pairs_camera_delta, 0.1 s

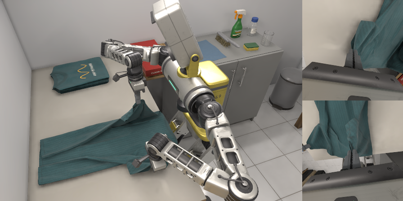R -62 1 1119, 6 82 57, -33 -53 78, 3. L 8 263 992, -8 55 83, -32 -81 50, 3. Base. Camera 1748, -1 -73 -68

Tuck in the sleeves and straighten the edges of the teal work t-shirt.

R: position x=+12 y=+34 z=-12 rotation rx=-0.5 ry=+0.0 rz=+0.0 grip=+1 | L: position x=+0 y=+0 z=+0 rotation rx=+0.1 ry=+0.0 rz=+0.0 grip=-3
